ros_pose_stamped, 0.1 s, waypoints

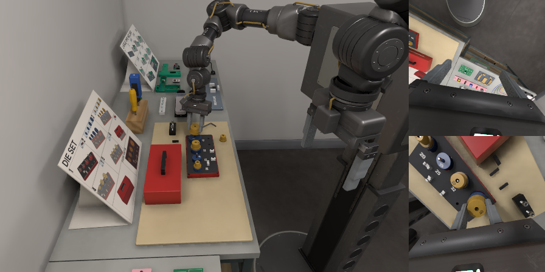R 430 -393 97, 11 13 -99, 75 -66 0, 39. L 371 230 422, 0 0 -100, 0 100 0, 110. Base. Camera 713 523 755, -27 -76 -59, -95 32 2
right_pose: {position: {x: 0.4296, y: -0.3927, z: 0.0970}, orientation: {x: -0.907, y: -0.413, z: -0.079, w: 0.035}}
right_gripper: {position: 0.0386}
left_pose: {position: {x: 0.3707, y: 0.2295, z: 0.4217}, orientation: {x: -0.001, y: 1.000, z: 0.000, w: 0.000}}
left_gripper: {position: 0.1100}
base: {forward: 0.0000, left: 0.0000, turn_left: 0.000}

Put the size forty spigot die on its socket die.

right_pose: {position: {x: 0.4296, y: -0.3929, z: 0.0768}, orientation: {x: -0.904, y: -0.419, z: -0.076, w: 0.036}}
right_gripper: {position: 0.0000}
left_pose: {position: {x: 0.3708, y: 0.2289, z: 0.4214}, orientation: {x: -0.001, y: 1.000, z: 0.000, w: 0.000}}
base: {forward: 0.0008, left: 0.0000, turn_left: 0.000}
